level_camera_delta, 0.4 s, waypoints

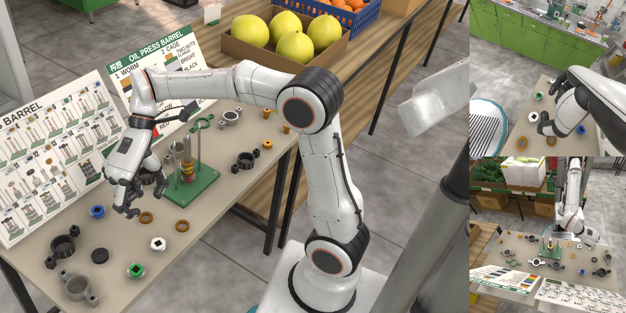R -167 801 690, 26 95 -17, -59 2 -80, 31, tips 23 30 158, 23 102 159, 9 62 105, -14 57 94, -30 55 85. Base. Camera 959, 4 67 74, 100 -6 0

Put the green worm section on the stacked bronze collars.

R475558423502450511499t500499500i500500499m500500499r500500500l500500500 B500500500
